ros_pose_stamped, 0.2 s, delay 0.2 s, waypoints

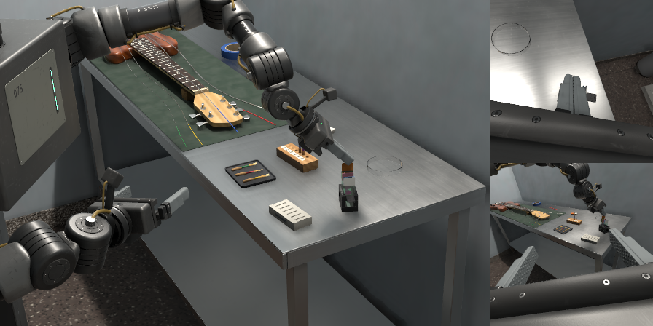R 429 -179 258, 20 97 -11, 97 -19 15, 110. L 721 279 114, 69 17 -71, 24 -97 0, 0. Camera 900 -1366 959, -22 86 -46, 97 22 -5
right_pose: {position: {x: 0.4286, y: -0.1795, z: 0.2576}, orientation: {x: -0.540, y: -0.512, z: -0.548, w: 0.381}}
right_gripper: {position: 0.1100}
left_pose: {position: {x: 0.7209, y: 0.2793, z: 0.1143}, orientation: {x: -0.917, y: -0.112, z: -0.380, w: 0.046}}
left_gripper: {position: 0.0000}

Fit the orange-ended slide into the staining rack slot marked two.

right_pose: {position: {x: 0.4284, y: -0.1793, z: 0.2578}, orientation: {x: -0.540, y: -0.512, z: -0.549, w: 0.381}}
left_pose: {position: {x: 0.7209, y: 0.2794, z: 0.0983}, orientation: {x: -0.917, y: -0.112, z: -0.380, w: 0.045}}
